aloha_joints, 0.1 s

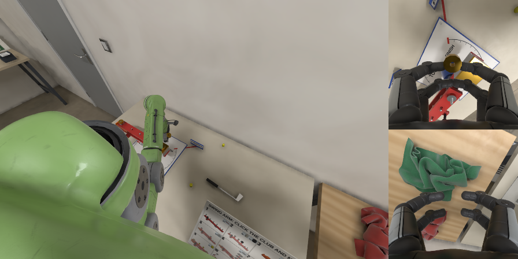R joints 72 -3 83 18 139 121 -42, 227 -644 195, 0 0 -100, -31 95 0, 28, tips 18 -22 130, 18 22 130, -18 22 130, -18 -22 130. L joints 34 -25 82 47 49 -132 44, 409 420 182, 1 0 -100, -86 -51 0, 20, tips 19 17 130, 18 -20 129, -18 -6 131, -18 6 131. Torso joints 817. Base. Camera 96 37 856, 52 31 -79, 51 -86 0
[0.602, -0.431, 1.434, 0.826, 0.849, -2.302, 0.775, 0.16, 0.019, 0.017, 0.130, 0.018, -0.020, 0.129, -0.018, -0.006, 0.131, -0.018, 0.006, 0.131, 1.257, -0.057, 1.449, 0.317, 2.418, 2.117, -0.732, 0.22, 0.018, -0.022, 0.130, 0.018, 0.022, 0.130, -0.018, 0.022, 0.130, -0.018, -0.022, 0.130, 0.817, 0.000, 0.000, 0.000]

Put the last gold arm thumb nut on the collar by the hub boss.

[0.732, -0.362, 1.419, 0.796, 0.876, -2.347, 0.653, 0.04, 0.019, 0.007, 0.125, 0.018, -0.006, 0.123, -0.018, 0.010, 0.120, -0.018, -0.010, 0.120, 1.257, -0.057, 1.453, 0.314, 2.418, 2.116, -0.731, 0.23, 0.018, -0.022, 0.130, 0.018, 0.023, 0.131, -0.018, 0.022, 0.131, -0.018, -0.022, 0.131, 0.816, 0.000, 0.000, 0.000]
